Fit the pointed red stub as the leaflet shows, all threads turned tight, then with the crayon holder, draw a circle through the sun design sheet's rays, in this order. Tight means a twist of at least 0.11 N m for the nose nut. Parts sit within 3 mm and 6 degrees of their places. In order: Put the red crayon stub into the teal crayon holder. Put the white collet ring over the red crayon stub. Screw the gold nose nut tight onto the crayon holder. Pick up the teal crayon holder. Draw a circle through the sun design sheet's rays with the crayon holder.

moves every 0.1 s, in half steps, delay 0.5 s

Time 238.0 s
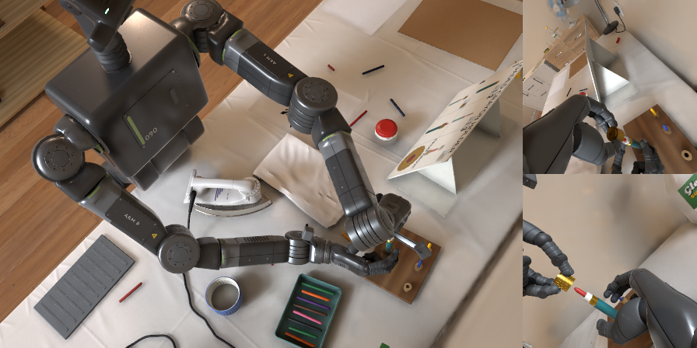C560 R540801365591500542542500409035t515522624i524572625m506572625r490540566l478539560e417771359 L541776366500600500445500416017t515469624i524437625m507439626r490458557l478459552e500726419

L494510502502500499500
L494510502
L496508501
L496510501
L498508501
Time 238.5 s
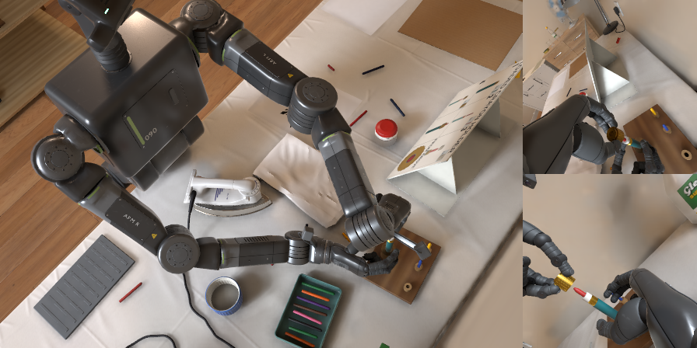C560 R540801365591500542542500409035t515522624i524572625m506572625r490540566l478539560e416771359 L541777366500600500445500416017t515470625i523437625m507439626r490458557l478459552e500726419

L498510501
L499508503
L497510503
L496510501
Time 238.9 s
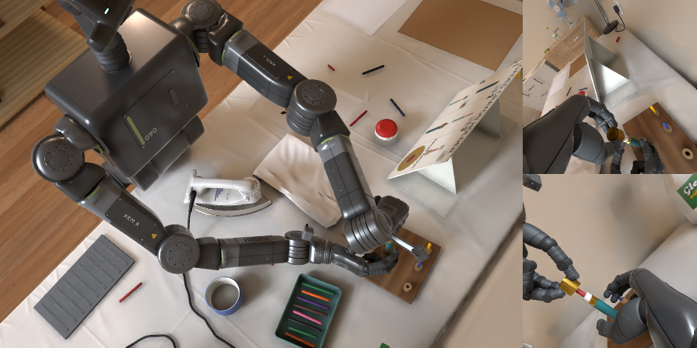C560 R540801365591500542542500409035t515522624i524572625m506572625r490540566l478539560e416771359 L540779366500600501445501417017t515470625i523437625m507439626r490458557l478459552e499727418

L496510501
L498510501
L498510501
L496496501
